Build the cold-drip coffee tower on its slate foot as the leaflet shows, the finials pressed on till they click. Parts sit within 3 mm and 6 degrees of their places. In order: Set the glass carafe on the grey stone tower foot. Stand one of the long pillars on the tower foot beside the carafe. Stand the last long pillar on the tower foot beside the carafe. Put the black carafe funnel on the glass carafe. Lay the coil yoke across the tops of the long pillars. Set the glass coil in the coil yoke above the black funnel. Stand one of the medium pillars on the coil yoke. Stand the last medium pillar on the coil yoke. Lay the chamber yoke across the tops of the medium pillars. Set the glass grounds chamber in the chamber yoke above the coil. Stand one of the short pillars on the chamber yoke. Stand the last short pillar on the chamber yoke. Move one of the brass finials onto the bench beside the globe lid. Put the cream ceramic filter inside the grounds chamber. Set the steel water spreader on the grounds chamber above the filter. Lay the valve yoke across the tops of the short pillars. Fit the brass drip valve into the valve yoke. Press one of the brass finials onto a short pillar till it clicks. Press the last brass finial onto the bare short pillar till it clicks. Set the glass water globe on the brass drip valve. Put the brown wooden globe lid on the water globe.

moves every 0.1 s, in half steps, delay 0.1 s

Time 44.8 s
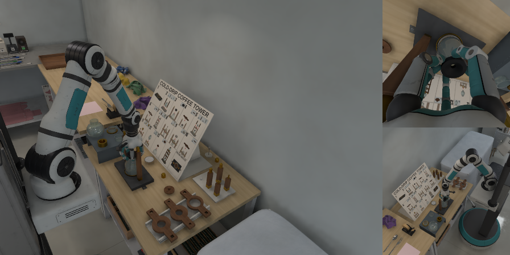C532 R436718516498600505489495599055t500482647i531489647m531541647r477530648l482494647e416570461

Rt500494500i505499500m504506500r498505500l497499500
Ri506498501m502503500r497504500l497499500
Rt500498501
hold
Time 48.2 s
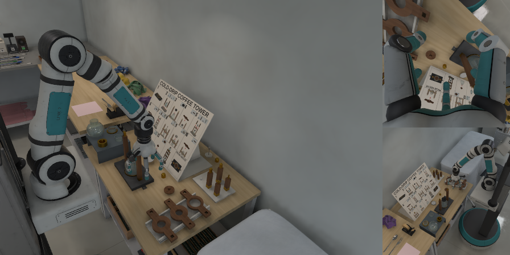C532 R459699473499600503474497597126t500429647i568478647m541557647r459557647l433478647e413555429

R544546414498490496500
R544546414498490496500
R544546414497492497500
R544546414497492497500
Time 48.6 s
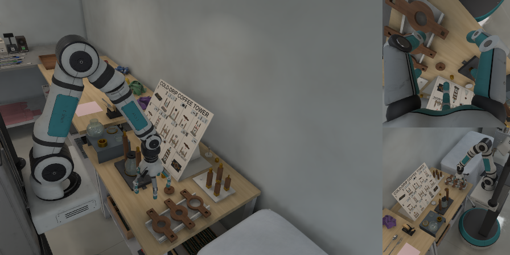C532 R469709455499600502467498594126t500429647i568478647m541557647r459557647l433478647e423558428

R543550417497490499500
R539560423497492499500
R535570433
R524576453
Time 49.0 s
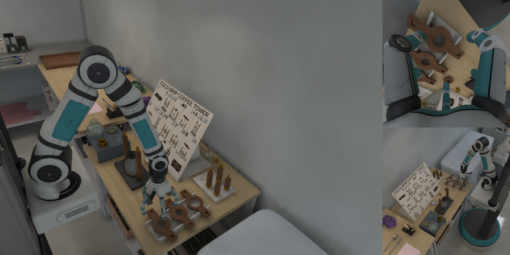C532 R478721438499600501462499592126t500429647i568478647m541557647r458557647l433478647e437564425

R514576472499500498500
R507558486
R502534495
R499514498
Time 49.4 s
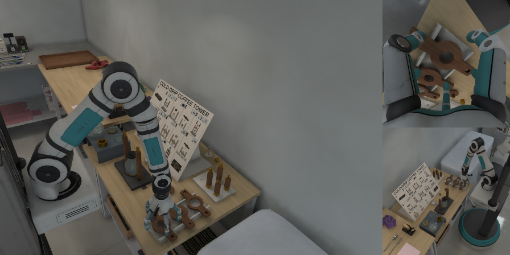C532 R481735433500600500462499592126t500429647i568478647m541557647r458557647l433478647e452574425

hold
hold
hold
hold
hold
